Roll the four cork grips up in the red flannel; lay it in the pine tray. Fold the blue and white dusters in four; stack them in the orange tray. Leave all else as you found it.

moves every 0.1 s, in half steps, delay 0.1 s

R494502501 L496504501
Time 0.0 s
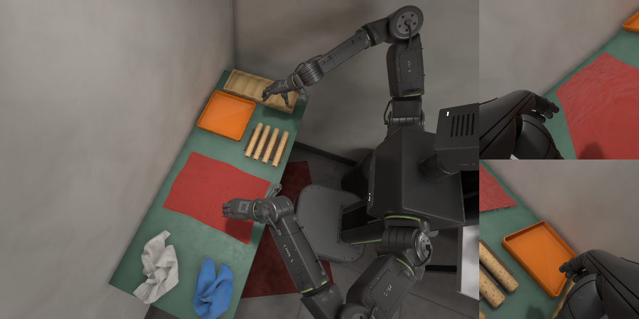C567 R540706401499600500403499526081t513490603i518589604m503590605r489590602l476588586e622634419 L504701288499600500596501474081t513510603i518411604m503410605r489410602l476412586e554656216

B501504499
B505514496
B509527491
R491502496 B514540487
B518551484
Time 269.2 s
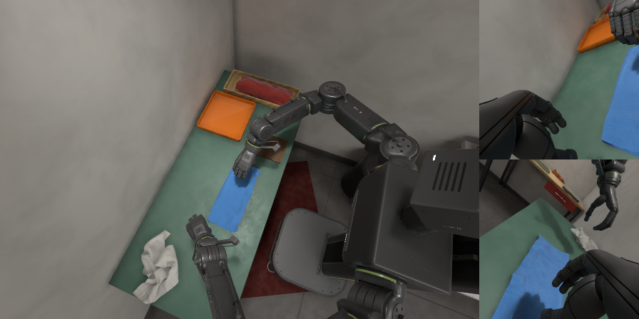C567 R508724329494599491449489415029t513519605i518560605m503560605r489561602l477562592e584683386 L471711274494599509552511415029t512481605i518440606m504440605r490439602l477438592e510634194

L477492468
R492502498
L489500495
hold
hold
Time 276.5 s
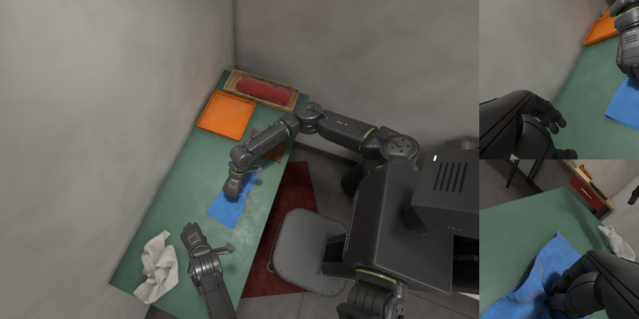C567 R498743313501600502461502408000t511535605i518542606m503542607r489538603l477540592e564691368 L468709269494600508555510417029t512481605i518440606m504440605r490439602l477438592e512638186

R496510499500500500500
hold
hold
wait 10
R496498499
R496492499
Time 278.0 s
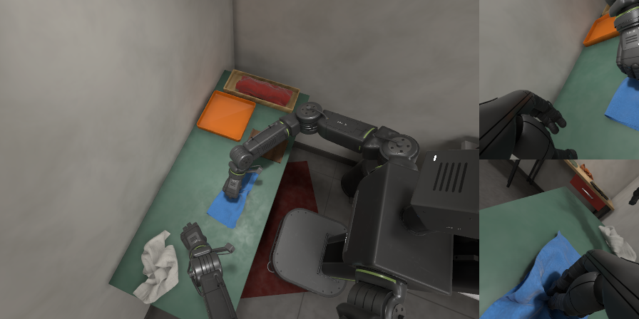C567 R498743313500600502462502408000t511535605i518542606m503541607r489538603l477540592e564691368 L468709269494600508555510417029t512481605i518440606m504440605r490439602l477438592e512638186

R494478499
R496468501
R496460501
R496456499498500500500
R496452499
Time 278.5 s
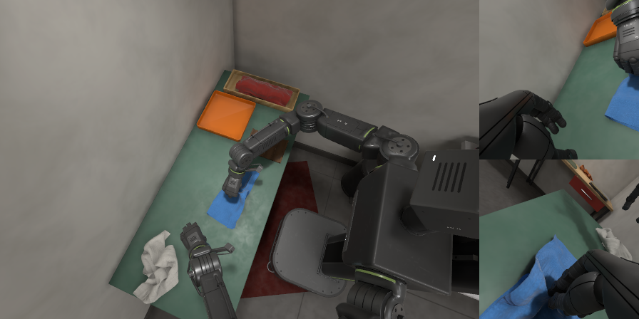C567 R498738313501600502462503408000t511535605i518542606m503541607r489538603l477540592e564689369 L468709269494600508555509417029t512481605i518440606m504440605r490439602l477438592e512638186

R496450499
R496446501
R496442501
R496438501
R494438499498500500500e514462526
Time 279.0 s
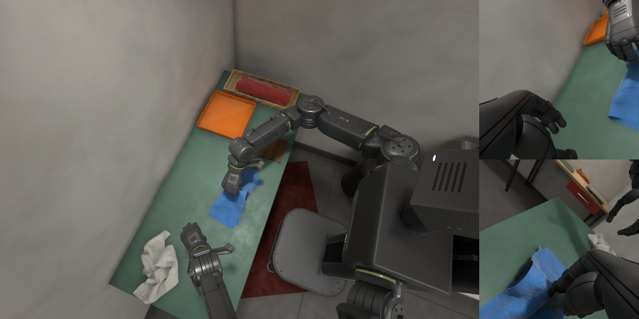C567 R498727313501600502461502408000t511535605i518542606m503541607r489538603l477540592e563684371 L468709269494600508555509417029t512481605i518440606m504440605r490439602l477438592e512638186

R494438499e514460526
R494438499
R496438499
R496436499498500500500
R496436499
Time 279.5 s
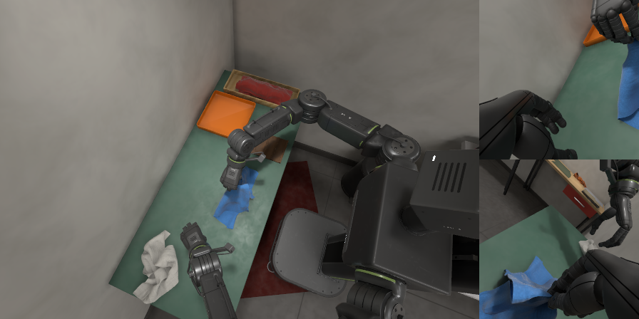C567 R498713313500600501461501408000t511535605i518542606m503541607r489538603l477540592e562678372 L468709269494600508555509417029t512481605i518440606m504440605r490439602l477438592e512638186

R496440499
R496448499
R494460499
R494476499
hold
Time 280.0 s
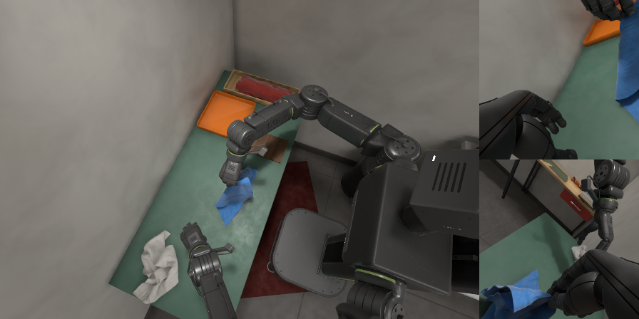C567 R498701313500600500461500408000t511535605i518542606m503541607r489538603l477540592e561672372 L468709269494600508555509417029t512481605i518440606m504440605r490439602l477438592e512638186

hold
L494502499
hold
hold
hold
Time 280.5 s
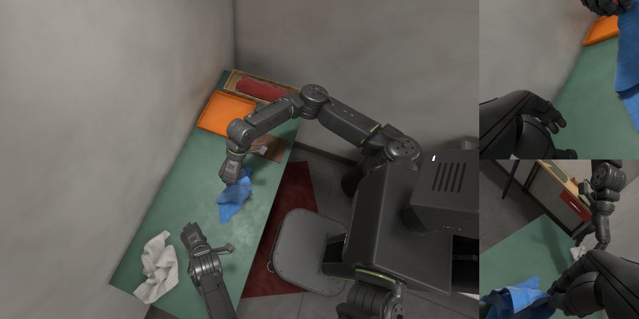C567 R498699313501600500461500408000t511535605i518542606m503541607r489538603l477540592e561672372 L468709269494600508555509417029t512481605i518440606m504440605r490439602l477438592e512638186

hold
hold
hold
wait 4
R496504501 L499508506499504498500t500499500i499501500m500501500r500502500l500501500
R495506503 L505516512499508498500e496498509
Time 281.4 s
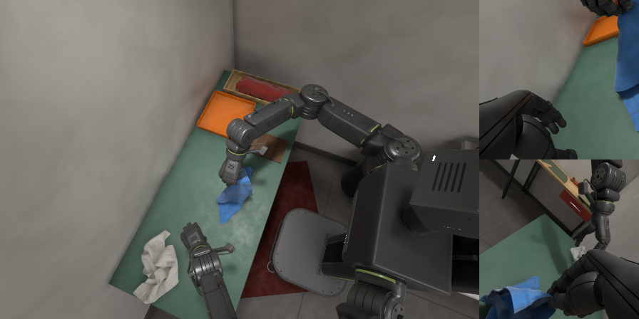C567 R498699313501600500461500408000t511535605i518542606m503541607r489538603l477540592e561672372 L468709269494600508555509417029t512481605i518440606m504440605r490439602l477438592e512638186

R497508505 L517528525497516497500m500501500r500501500e491508512
R496508507 L523536530497520497500e486520513
R496510509 L528540538497524497500e483524518
R496510509 L531542541497524497500e483526520
R496510509 L531544541497526497500e482528524
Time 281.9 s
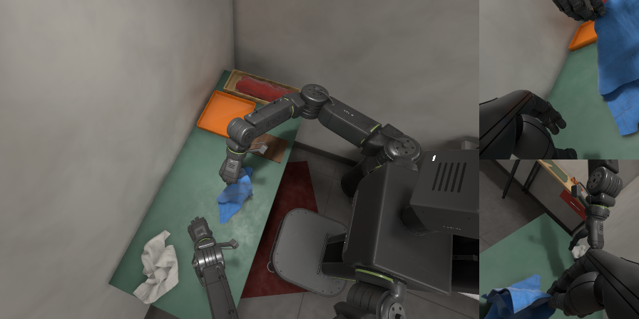C567 R498700314501600500462500408000t511535605i518542606m503541607r489538603l477540592e562672373 L473715275497600506545507411027t513481605i517441606m504441605r490441602l477439592e509643188

R496510509 L533544541497526497500e481532526
R494510509 L531542541499526496500e483528529
R494510509500500502500 L532544539497524495500e483520535
R495514511 L528548538497522497500
R497516514 L522556536497520497500
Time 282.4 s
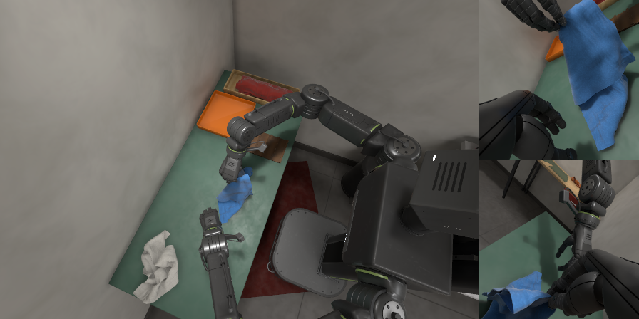C567 R498702316500600500462500408000t511535605i518542606m503541607r489538603l477540592e563673373 L481723283499600503529503404027t513481605i517441606m504441605r490441602l477439592e505652193

R496522516 L514564534496516499500
R496524517 L508570533496512499500
R494524515 L504564526496508499500
R495520513 L501552521496506499500
L497534512
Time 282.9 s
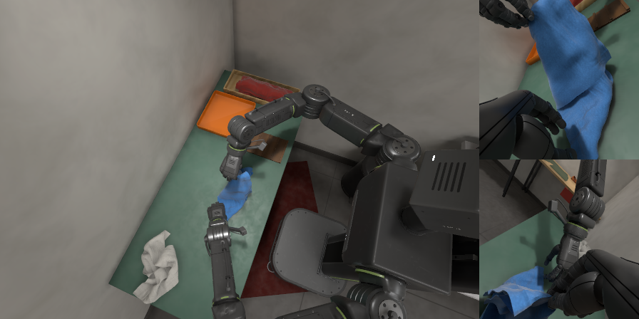C567 R498706319500600500462500408000t511535605i518542606m503541607r489538603l477540592e564675375 L485736290500600500519500402027t513481605i517441606m504441605r490441602l477439592e502658202

R497508503
hold
hold
hold
hold
L492508498
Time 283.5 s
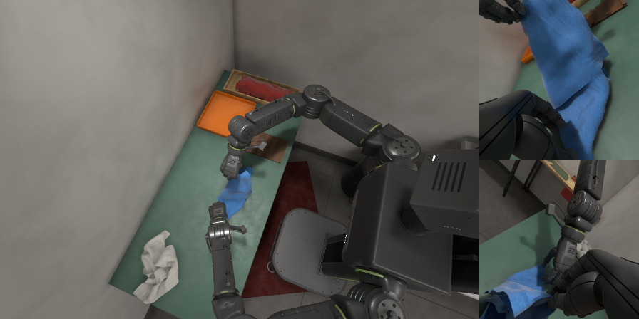C567 R498707320500600500462500408000t511535605i518542606m503541607r489538603l477540592e565676375 L486739291500600499518499402027t513481605i517441606m504441605r490441602l477439592e501660205

L492516498
L493526496
L493530496
L492528498
L492522498
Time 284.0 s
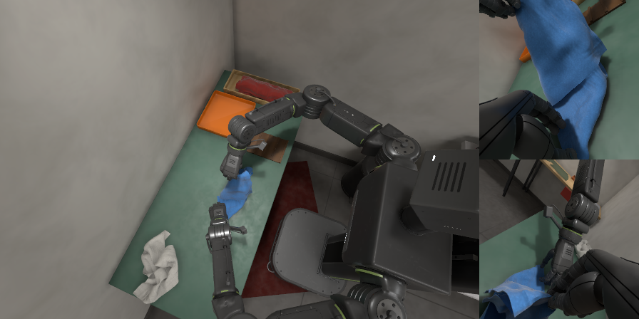C567 R498707320500600500462500408000t511535605i518542606m503541607r489538603l477540592e565676375 L486741291500600499518499402027t513481605i517441606m504441605r490441602l477439592e501662205

L494516499
L492512498
Li501500500
L492510498
hold
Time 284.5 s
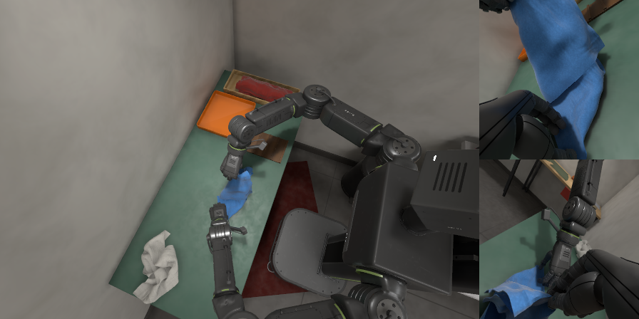C567 R498707320500600500462500408000t511535605i518542606m503541607r489538603l477540592e565676375 L486743291500600500518500402027t512481605i518441605m504441605r490441602l477439592e501663206

hold
L492508498
Lt501499500
Lt501499499
hold
Li500499500
hold
Lt500500501
Lm499500501
Lt500499500i500502500m500503500r500503500l500503500
Lt500495500i500504500m500505500r500505500l500505500
L491508496500502498500i500504500m500505500r500505500
Li500504500m500505500r500505500l500506500
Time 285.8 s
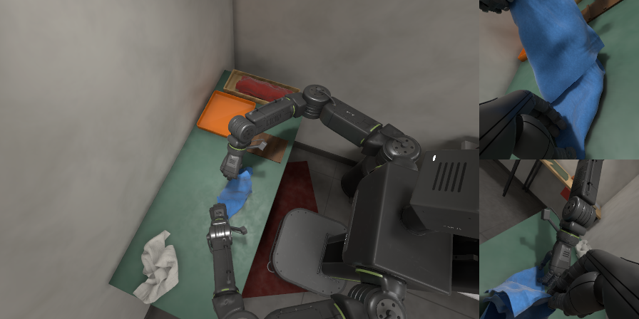C567 R498707320500600500462500408000t511535605i518542606m503541607r489538603l477540592e565676375 L486743291500600500518500402021t513478604i518444605m503445605r490444602l477443592e501663206

Lt500496500i500504500m500505500r500505500l500506500
Lt500496500i500505500m500505500r500505500l500506500
Lt500495500i500505500m500505500r500505500l500507499
L492508500t500495500i500505500m500505500r500505500l500507499
Lt500494500i500505500m500505500r500505500l500506500
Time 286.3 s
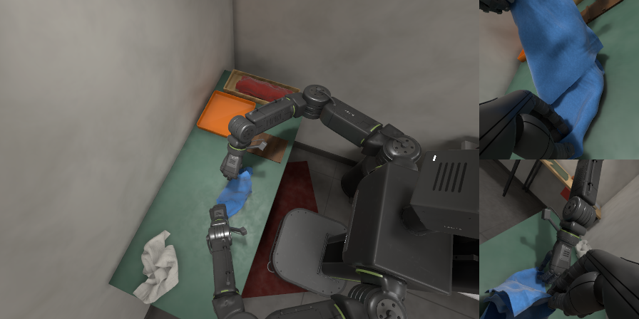C567 R498706320500600500462500408000t511535605i518542606m503541607r489538603l477540592e565676375 L486743291500600500518500402009t513473605i518451605m503453605r490452602l476452592e501663205

Lt500494500i500505500m500505500r500505500l501505500
Lt500494500i500505500m500505500r500505500l501505500
Lt500493499i500505499m500505500r500505500
L490508498t500495500i500506499m500505500r500505500
Lt500497499i500506498
